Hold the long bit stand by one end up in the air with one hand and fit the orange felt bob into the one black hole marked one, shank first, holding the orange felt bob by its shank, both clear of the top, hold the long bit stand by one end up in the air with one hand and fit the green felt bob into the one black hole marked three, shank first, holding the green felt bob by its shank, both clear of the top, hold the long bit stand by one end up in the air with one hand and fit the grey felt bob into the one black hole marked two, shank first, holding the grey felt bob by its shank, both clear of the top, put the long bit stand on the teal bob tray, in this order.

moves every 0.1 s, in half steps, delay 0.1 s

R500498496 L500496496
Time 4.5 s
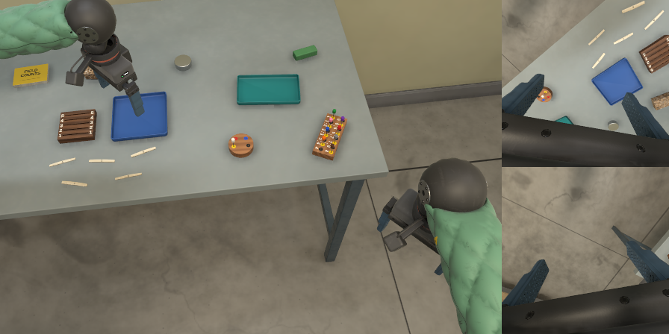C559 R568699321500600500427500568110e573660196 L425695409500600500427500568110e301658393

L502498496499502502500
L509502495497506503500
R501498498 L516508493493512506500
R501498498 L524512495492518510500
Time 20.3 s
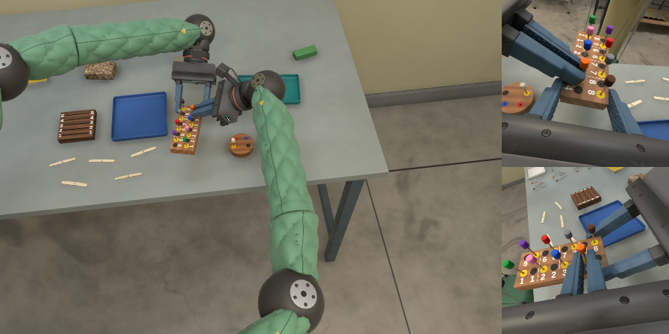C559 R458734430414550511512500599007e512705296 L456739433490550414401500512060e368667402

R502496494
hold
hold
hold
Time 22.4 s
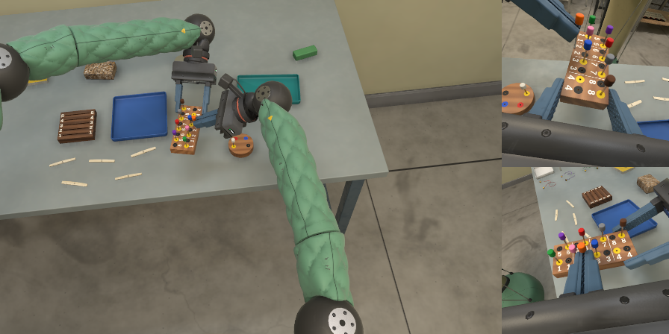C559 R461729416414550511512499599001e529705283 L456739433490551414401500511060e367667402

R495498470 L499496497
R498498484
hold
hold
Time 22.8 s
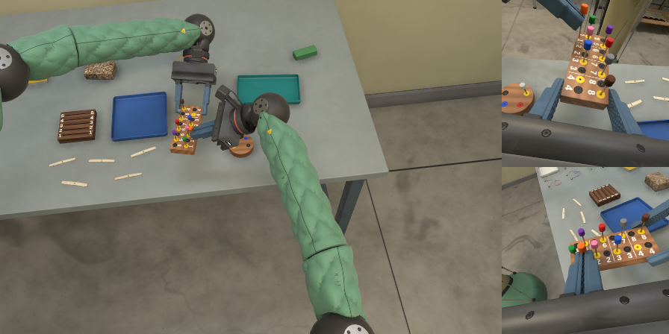C559 R459730409414550511512499599001e533707278 L456739433490550414401500512060e367668402

hold
hold
R500494496
R500492494
hold
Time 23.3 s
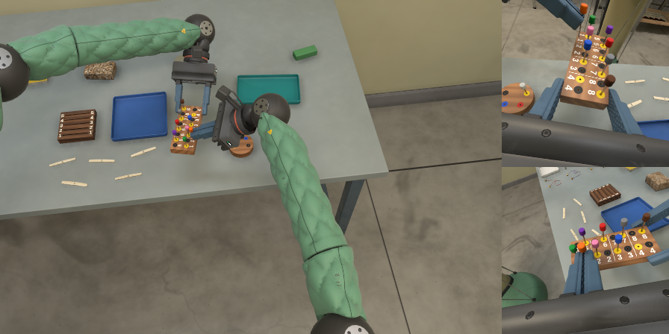C559 R460730409414550511512499599001e533707278 L456739433490550414401500512060e367668402

R500494496
hold
hold
R494498498
R490498498
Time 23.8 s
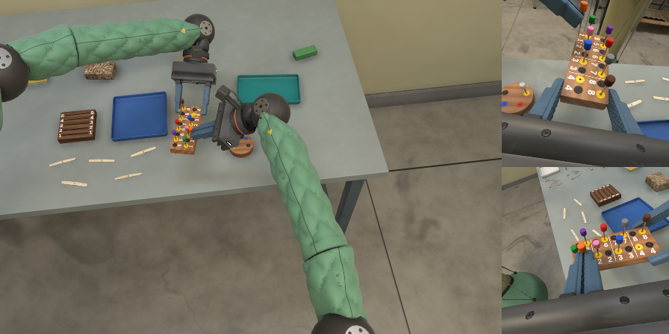C559 R459729409414550511512499599001e534707278 L456739433490550414401500512060e367668402

R487500499
R486500498
R486500498
R487498499
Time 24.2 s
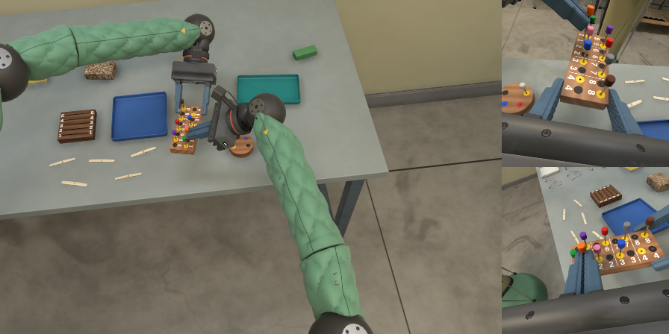C559 R457730409414550511512499599001e533708279 L456739433490550414401500512060e367668402

hold
hold
hold
R500500496
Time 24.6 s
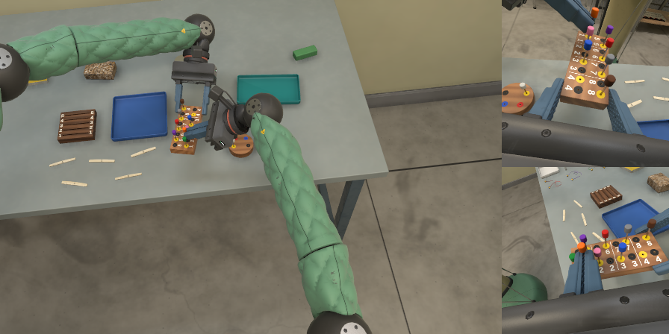C559 R456730409414550511512499599001e532708279 L456739433490550414401500512060e367668402

R500502496
R501504498
R501502498
hold
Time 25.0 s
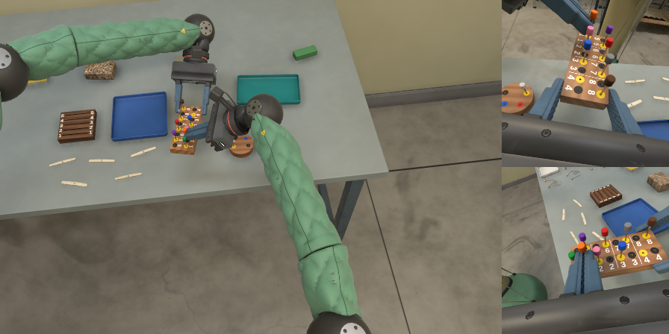C559 R456731409414550511512499599001e532708279 L456739433490551414401500511060e367667402

hold
hold
R499498497
hold
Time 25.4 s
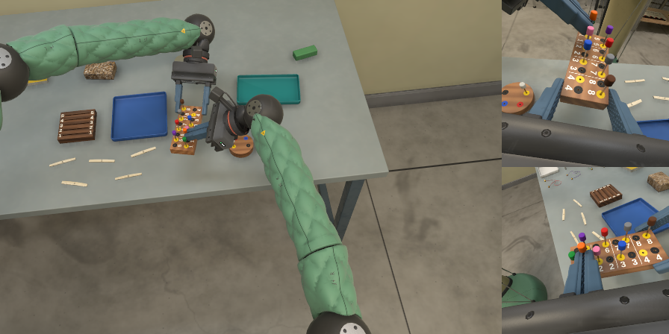C559 R456731409414550511512499599001e532709279 L456739433490551415401500512060e367667402

R497498497
R500498496
hold
hold
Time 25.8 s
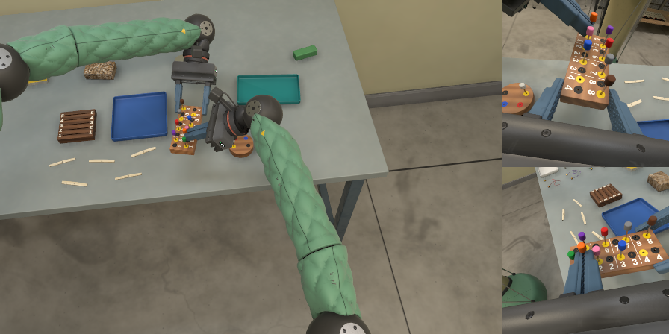C559 R456731409414550511512499599001e532709279 L456739433490551414401500512060e367668402

hold
hold
hold
hold
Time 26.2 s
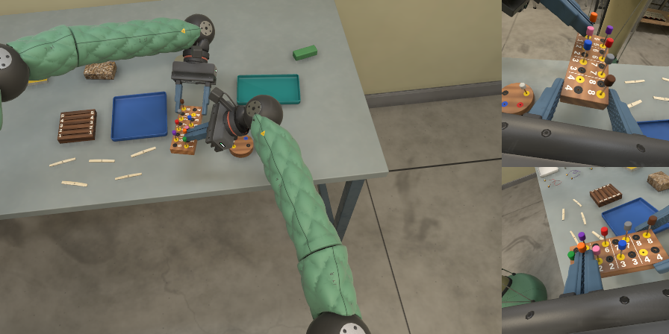C559 R456731409414550511512499599001e532709279 L456739433490551414401500512060e367668402

R500500496502500501500
R502502496501500503500
R502504496
R501506498
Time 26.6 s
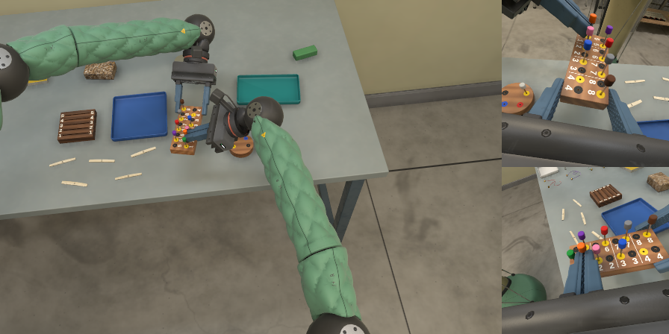C559 R456732409414549511512499599001e532710279 L456739433490551414401500511060e367668402

R499506497
R499506497
R500502496
R500500496
